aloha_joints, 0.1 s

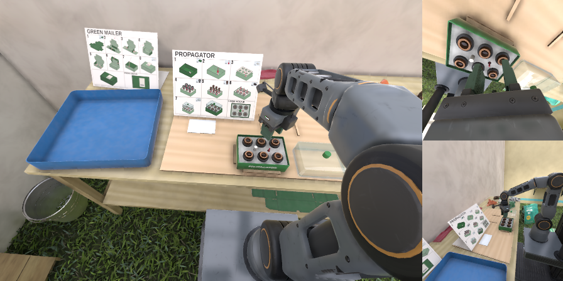R joints 0 -7 122 0 65 -36, 379 1 115, 0 0 -100, 59 -81 0, 36. Torso joints 218. Base. Camera 13 171 553, 59 3 -81, 6 -100 0
[-0.003, -0.118, 2.129, -0.002, 1.131, -0.631, 0.39, 0.218, 0.000, 0.000, 0.000]

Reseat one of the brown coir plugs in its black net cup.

[0.019, -0.115, 2.130, -0.002, 1.128, -0.487, 0.39, 0.218, 0.000, 0.000, 0.000]
